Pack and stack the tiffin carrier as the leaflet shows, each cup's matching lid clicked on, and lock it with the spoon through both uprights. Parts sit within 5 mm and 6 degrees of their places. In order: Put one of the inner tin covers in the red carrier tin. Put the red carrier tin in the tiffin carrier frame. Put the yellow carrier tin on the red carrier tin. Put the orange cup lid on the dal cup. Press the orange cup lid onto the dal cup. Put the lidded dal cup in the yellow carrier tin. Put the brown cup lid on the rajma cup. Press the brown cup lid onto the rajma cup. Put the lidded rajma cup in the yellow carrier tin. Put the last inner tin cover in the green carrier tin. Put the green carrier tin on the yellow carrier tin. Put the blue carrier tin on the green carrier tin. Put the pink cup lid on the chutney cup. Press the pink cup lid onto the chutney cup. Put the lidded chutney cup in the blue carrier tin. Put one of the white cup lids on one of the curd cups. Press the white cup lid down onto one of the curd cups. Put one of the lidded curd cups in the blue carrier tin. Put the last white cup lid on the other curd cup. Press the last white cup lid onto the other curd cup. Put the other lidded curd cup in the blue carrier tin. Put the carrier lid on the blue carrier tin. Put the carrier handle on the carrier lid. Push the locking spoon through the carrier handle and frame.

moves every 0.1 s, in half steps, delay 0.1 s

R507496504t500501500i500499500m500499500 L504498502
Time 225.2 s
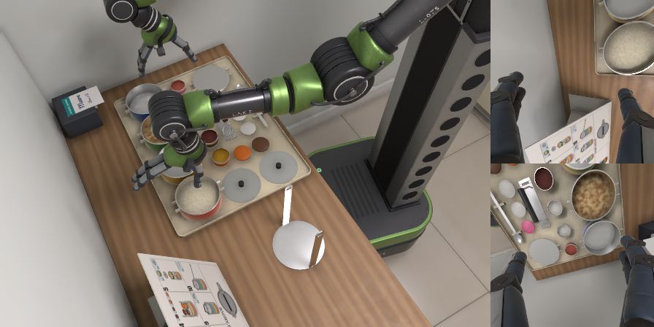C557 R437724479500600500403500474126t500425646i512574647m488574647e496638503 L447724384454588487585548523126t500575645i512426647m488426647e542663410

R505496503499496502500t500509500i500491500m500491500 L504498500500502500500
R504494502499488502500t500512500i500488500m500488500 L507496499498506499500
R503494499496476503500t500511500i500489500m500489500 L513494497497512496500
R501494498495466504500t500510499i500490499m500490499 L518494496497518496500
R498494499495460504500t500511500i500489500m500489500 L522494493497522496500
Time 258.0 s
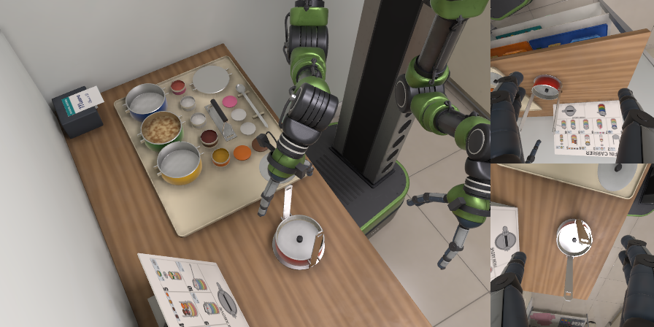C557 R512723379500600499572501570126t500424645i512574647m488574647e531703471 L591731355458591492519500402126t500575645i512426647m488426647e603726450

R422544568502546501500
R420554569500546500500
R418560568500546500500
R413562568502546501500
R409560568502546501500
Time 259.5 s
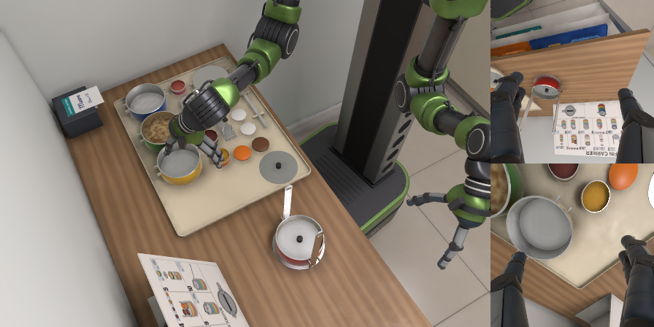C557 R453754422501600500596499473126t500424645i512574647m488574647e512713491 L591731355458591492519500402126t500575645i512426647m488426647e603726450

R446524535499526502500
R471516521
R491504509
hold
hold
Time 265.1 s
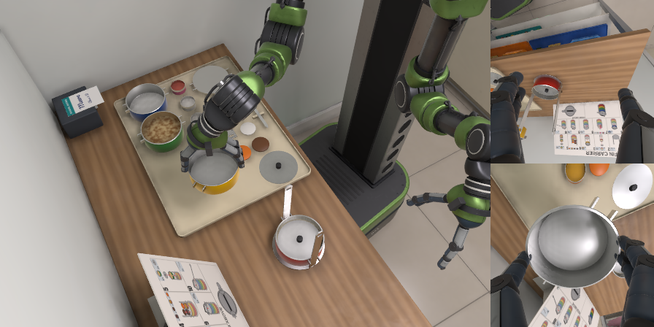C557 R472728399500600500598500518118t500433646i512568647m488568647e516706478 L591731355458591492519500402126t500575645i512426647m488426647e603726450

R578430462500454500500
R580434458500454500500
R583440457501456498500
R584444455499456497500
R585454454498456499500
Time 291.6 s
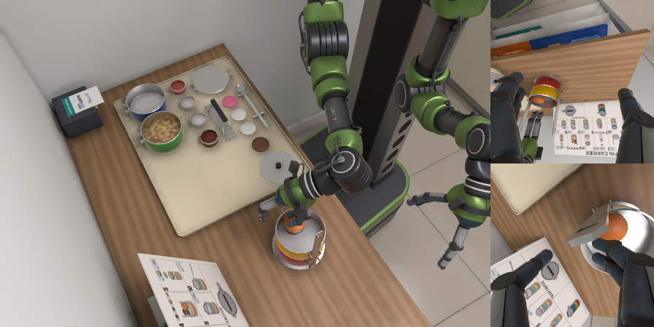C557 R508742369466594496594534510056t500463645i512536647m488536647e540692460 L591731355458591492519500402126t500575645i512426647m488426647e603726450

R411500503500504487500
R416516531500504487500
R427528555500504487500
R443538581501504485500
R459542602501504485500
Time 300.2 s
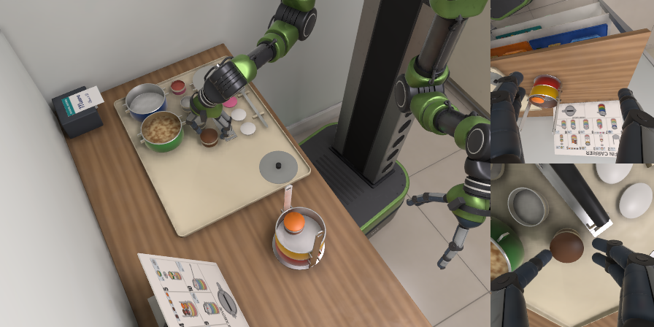C557 R465767452501600499599499487056t500463645i512536646m488535647e528725522 L591731355459591492519500402126t500575645i512426647m488426647e603726450

R530518498
R516528499
R506526501
R503522504t500500501
R503510504
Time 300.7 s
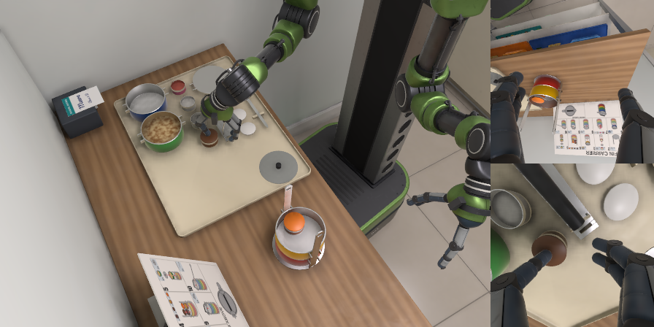C557 R471769451498600500599502487056t500462644i512536646m488535647e530725523 L592731355458591492519500402126t500575645i512426647m488426647e603726450

R503492504
R491484504
R472482506498500495500t500502501
R456486507t500501500
R451490508499500497500
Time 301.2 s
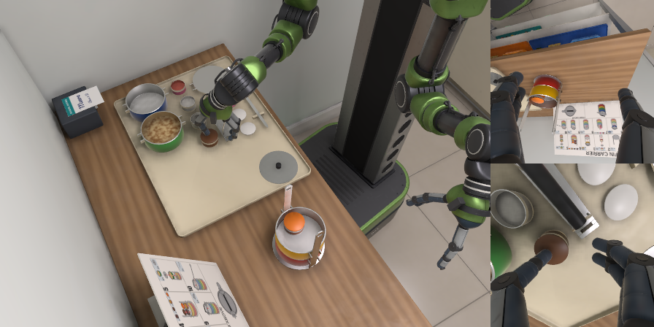C557 R469768451500600500599500487056t500463646i512536646m488535647e530726523 L591731355459591492519500402126t500575645i512426647m488426647e603726450

R460496508
R475496505
hold
hold
hold
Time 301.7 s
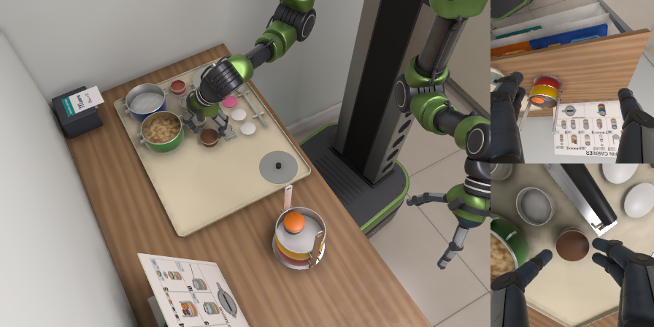C557 R461766452501600500599499487055t500463646i512536646m488535647e527725520 L591731355459591492519500402126t500575645i512426647m488426647e603726450

R502510501
R502520501
R502526501
R501522503
R501514503
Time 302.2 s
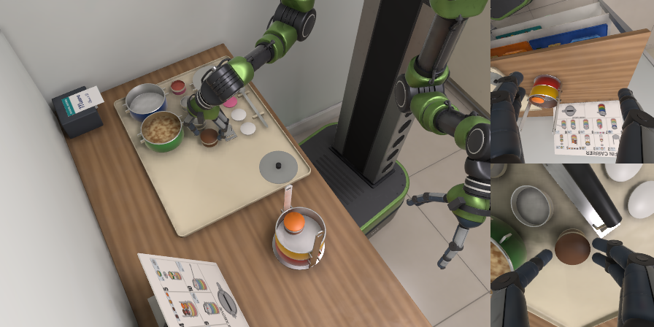C557 R462770452501600500599499487055t500463646i512536646m488535647e527725521 L591731355458591492519500402126t500575645i512426647m488426647e603726450

hold
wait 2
Rt500505500i500495500m500495500
hold
Rt500505500m500495500
Rt500501500i500495500m500499500
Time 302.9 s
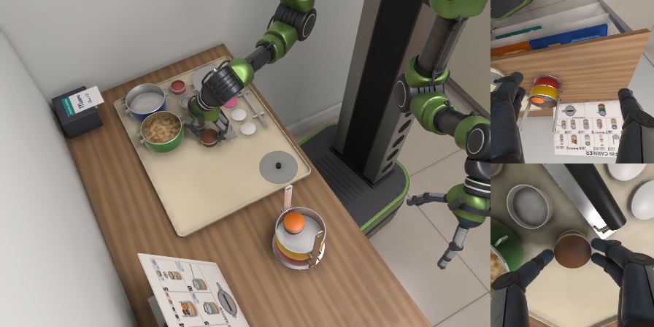C557 R462771452501600500599499487050t500466646i512533646m488533647e527725521 L591731355458591492519500402126t500575645i512426647m488426647e603726450

Rt500503499i500499500m500498500
Rt500507498i500497499m500495499
Rt500510498i500495499m500493499
Ri500494499
Ri500493499m500492499
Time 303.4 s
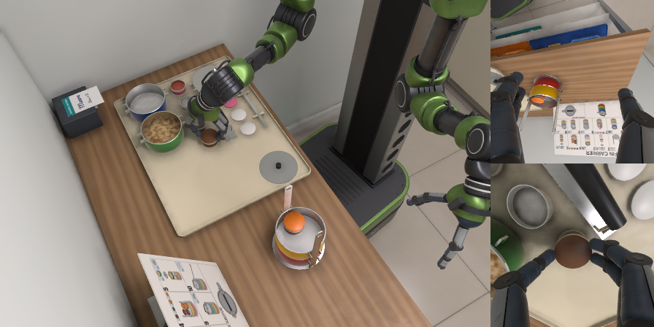C557 R462771452501600500599499487046t500469645i512531646m488532647e527725521 L591731355458591492519500402126t500575645i512426647m488426647e603726450

R502494501
R502482501
R503466499
R509452487
R520444470
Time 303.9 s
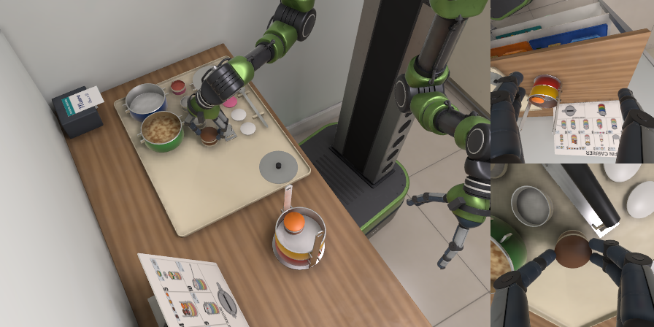C557 R462768452501600499599499487046t500468645i512531646m488532647e527725521 L591731355458591492519500402126t500575645i512426647m488426647e603726450

R531442457
R536442456501500498500
R533452467
R520472483
R509488496
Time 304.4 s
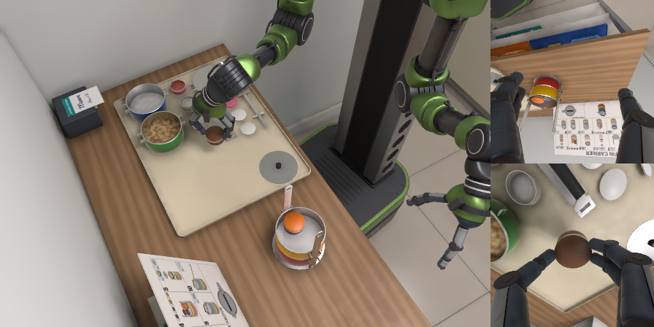C557 R468756444501600500599499487046t500468645i512531646m488532647e525724514 L591731355459591492519500402126t500575645i512426647m488426647e603726450

hold
hold
hold
R509494473500498500500
R519490442
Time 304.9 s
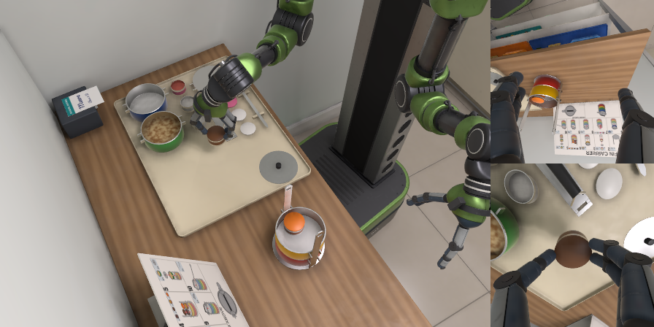C557 R469756443502600500599498487046t500468645i512531646m488532647e525724514 L591731355458591492519500402126t500575645i512426647m488426647e603726450

R530484407500494500500
R536482390500492500500
R541480381498488499500
R542480380497484501500
R542480380497480501500
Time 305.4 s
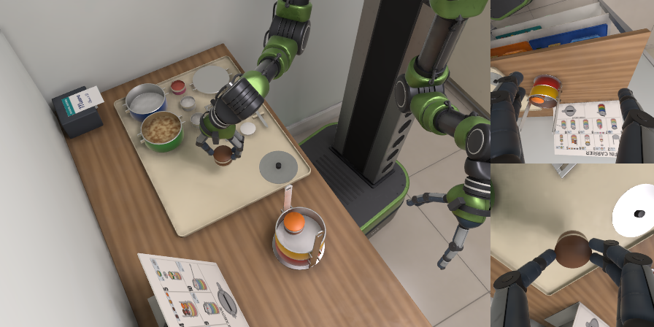C557 R475753421502600500600498493046t500468645i512531646m488532647e522719500 L591731355459591492519500402126t500575645i512426647m488426647e603726450

R542480380498478499500
R540478379498474499500
R540476379498470499500
R542474380497468501500
R543474381497466501500
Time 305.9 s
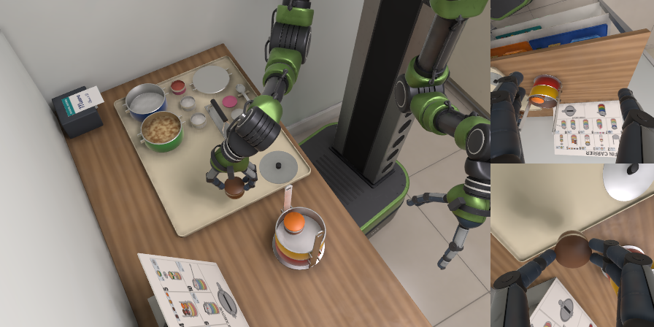C557 R483748394502600501599498512046t500468645i512531646m488532647e521709480 L591731355459591492519500402126t500575645i512426647m488426647e603726450

R549472383498462499500
R551472387498460499500
R561472399498458499500
R574476412497458501500
R589484436497462501500
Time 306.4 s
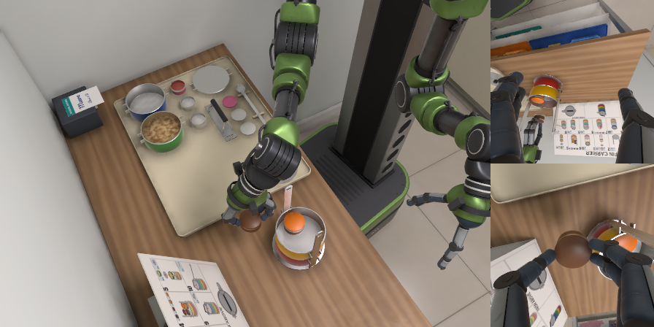C557 R494743369502600501592498540046t500468645i512531646m488532647e523693462 L591731355459591492519500402126t500575645i512426647m488426647e603726450

R602492456497466501500
R613502482498470499500
R617508500498474499500
R608514513498480499500
R588514516500486500500
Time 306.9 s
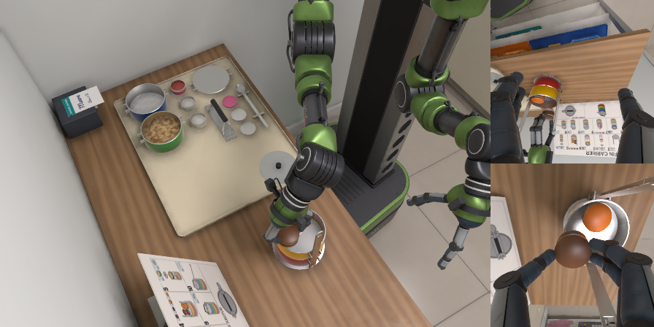C557 R517743361501600501579498561046t500468645i512531646m488532647e532688457 L591731355458591492519500402126t500575645i512426647m488426647e603726450

R554510514
R525502508
hold
hold
hold
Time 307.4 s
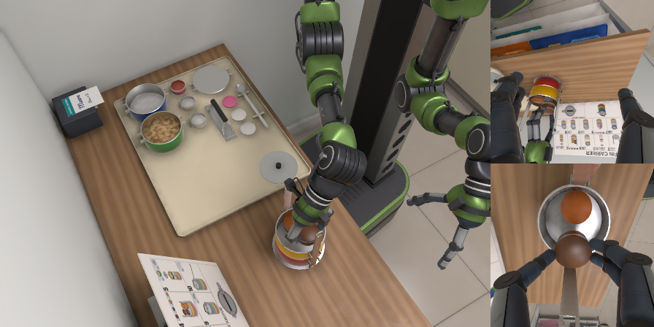C557 R527745362501600501577498564046t500468645i512531646m488532647e537692460 L591731355458591492519500402126t500575645i512426647m488426647e603726450

hold
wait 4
R500512504498496499500
R499528506498494499500
R499538506500494500500
R499538506500496500500
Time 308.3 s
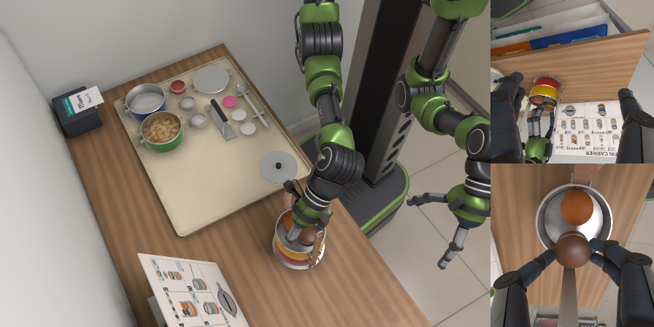C557 R527748363501600501575498566046t500468645i512531646m488532647e537692460 L591731355458591492519500402126t500575645i512426647m488426647e603726450

R498532504
R500532504
R501530503m500492498
R501528503
R501518503
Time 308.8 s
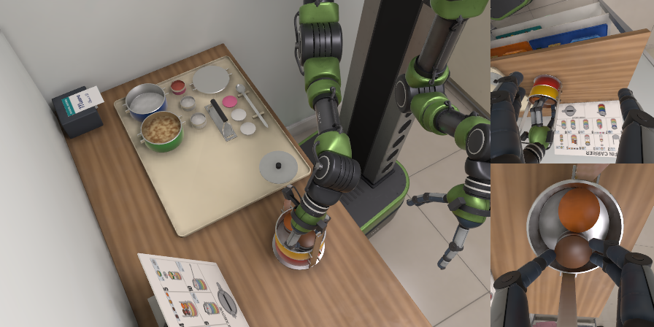C557 R526757363501600501574498567046t500468645i512531646m488532647e537693460 L591731355458591492519500402126t500575645i512426647m488426647e603726450

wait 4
Rt500506499i500495499m500494499
Rt500502500i500498500m500498500
Rt500499500i500501500m500501500
Rt500498500i500502500m500502500
R501496503
R499486502
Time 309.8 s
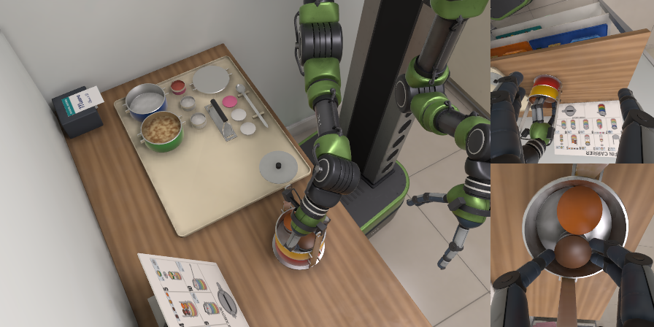C557 R526758363501600501574498567049t500467645i512532647m488533647e537692460 L591731355458591492519500402126t500575645i512426647m488426647e603726450

R499476502499498502500t500504500i500496500m500496500
R497470496495492506500t500505500i500495500m500495500
R496472491488486510500m500495500
R490478484479482519500t500505499i500496499m500496499
R487486482475482523500t500512497i500491498m500490498
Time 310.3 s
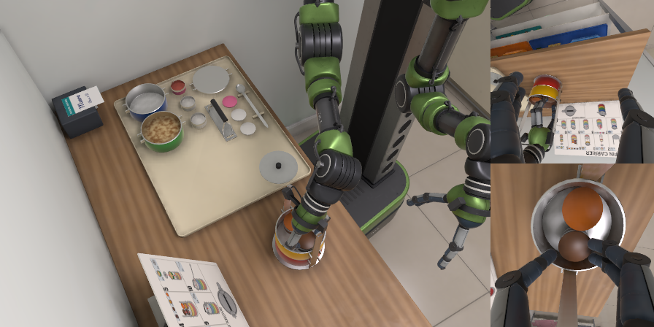C557 R526753361497600497571504571041t500470645i512528646m488529647e537695463 L591731355458591492519500402126t500575645i512426647m488426647e603726450

R486492488472484524500t500500501i500500501m500499500
R488498496477486519500t500497501i500502501
R492512503485492512500
R496520503
R498518504
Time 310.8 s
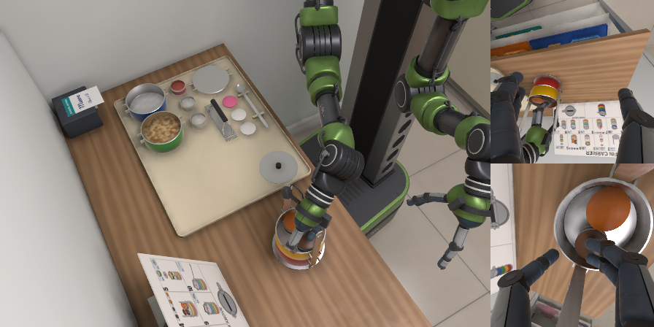C557 R523753359484597480561525575039t500472646i512527647m488527646e538702470 L591731355458591492519500402126t500575645i512426647m488426647e603726450

R501510503
R503506499
R503504495
R503504495m500502501
Ri500502501
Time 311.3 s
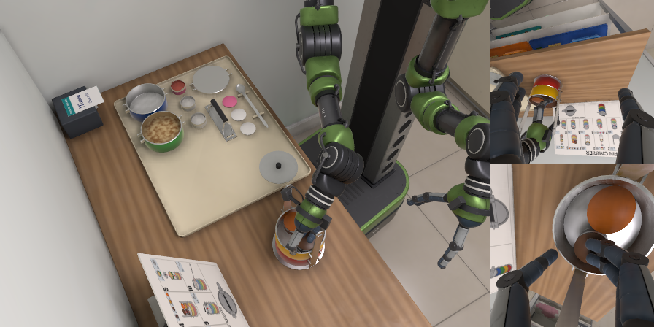C557 R523754358484597480561526575039t500471646i512527646m488527646e539701469 L591731355458591492519500402126t500575645i512426647m488426647e603726450

R500494500
R501484503i500503501
R501468503m500502501
R501458503i500501500
R500464504i500499500m500500499
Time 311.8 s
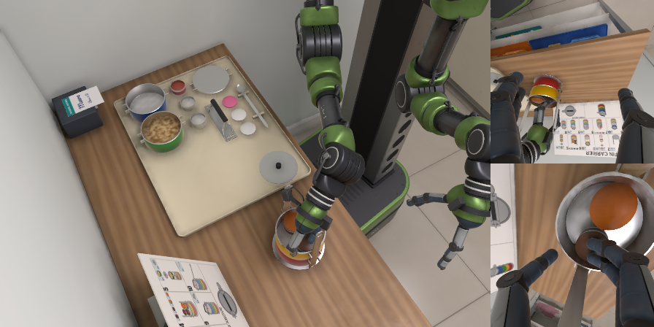C557 R523751357484597480561526575041t500471646i512529647m488529647e539701469 L591731355458591492519500402126t500575645i512426647m488426647e603726450

hold
hold
R499498502
hold
R503496504t500504500i500495500m500497501
R512484515501508498500t500505500m500496501
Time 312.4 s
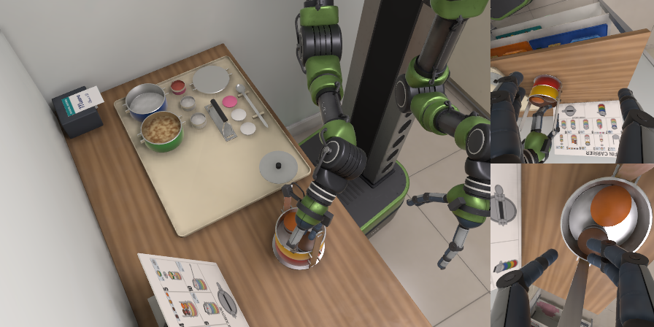C557 R523748358484597480561526575040t500471646i512528647m488528646e539701469 L591731355458591492519500402126t500575645i512426647m488426647e603726450

R526470533504518497500
R541466555505530494500t500503499i500497499m500498499
R553474577508536493500t500507498i500494498m500494498
R557492595509540491500t500501500i500499500m500498500
R557508608509542491500t500499501
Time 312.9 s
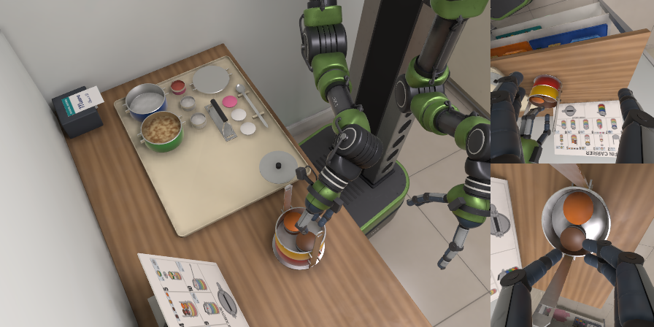C557 R530743367485598486574521564026t500479644i512521646m488523646e542703471 L591731355458591492519500402126t500575645i512426647m488426647e603726450

R546524616507542490500
R531536619507542490500i500502500
R508544619508544488500i500501500
R487548617508544488500
R466548611506544488500
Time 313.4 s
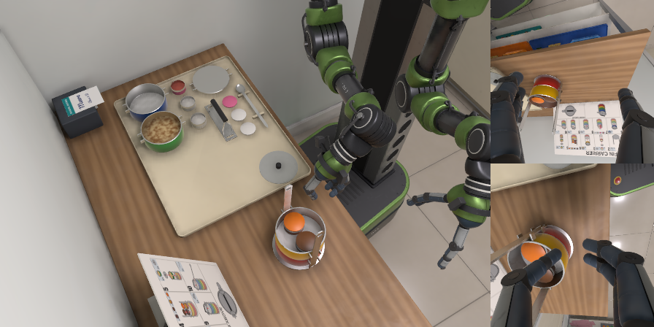C557 R538749392489599494592512538029t500476646i512523647m488523647e545712484 L591731355458591492519500402126t500575645i512426647m488426647e603726450

R446548605505544489500
R431544599503544490500
R421542597502544492500
R416538594502544492500
R416534589501544494500
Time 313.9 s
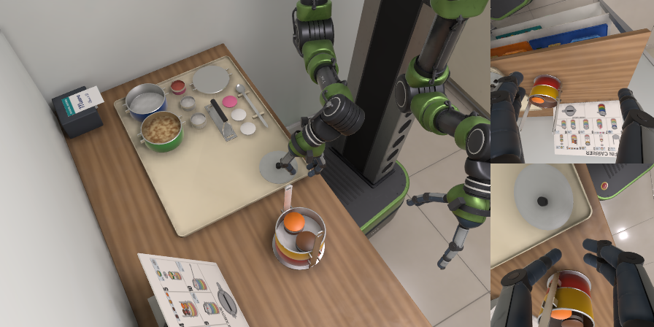C557 R525759414496600498600504506029t500476646i512523647m488523647e539720499 L591731355458591492519500402126t500575645i512426647m488426647e603726450

R427528577501538494500
R443522563502530496500
R466514541501518498500
hold
hold
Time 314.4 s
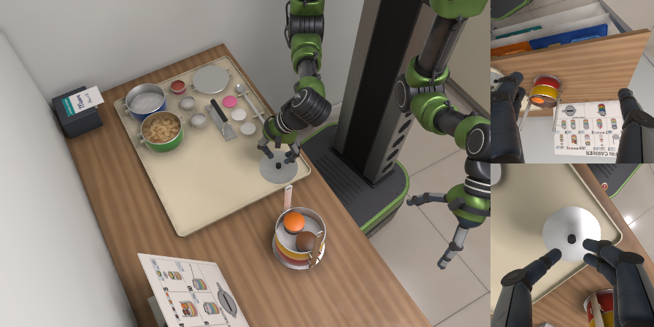C557 R513765428500600499598500482029t500476646i512523647m488523647e534724511 L591731355458591492519500402126t500575645i512426647m488426647e603726450

R499498502
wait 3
R501524503500502500500
R500548504
R500562504
R500556504
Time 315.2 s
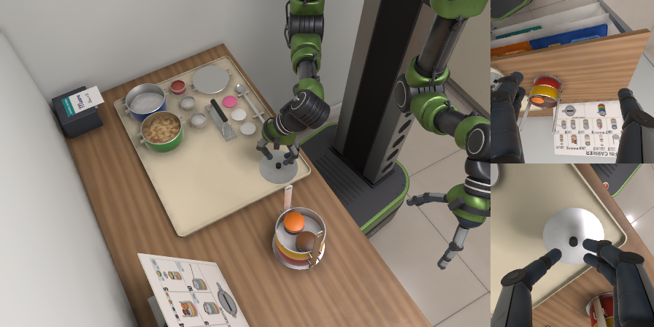C557 R512768428500600500598500481029t500476646i512523647m488523647e534724511 L591731355458591492519500402126t500575645i512426647m488426647e603726450

R501538503500500500500
hold
hold
Rt500505500i500496500m500495500
Ri500495500
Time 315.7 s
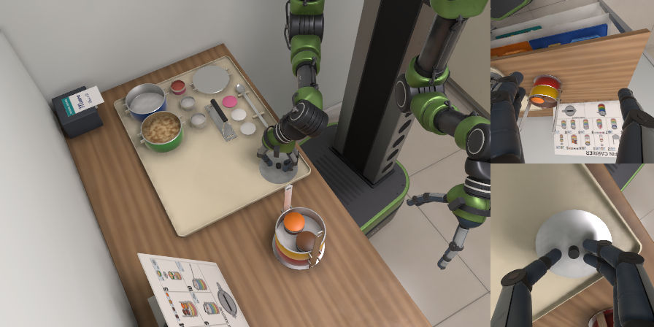C557 R512776428500600500598500481029t500476646i512523647m488523647e534724511 L591731355458591492519500402126t500575645i512426647m488426647e603726450

Rt500506500m500494500
Rt500506500i500495500m500494500
Rt500506500i500495500m500494500
Rt500506500i500495500m500494500
Rt500506500i500495500m500494500
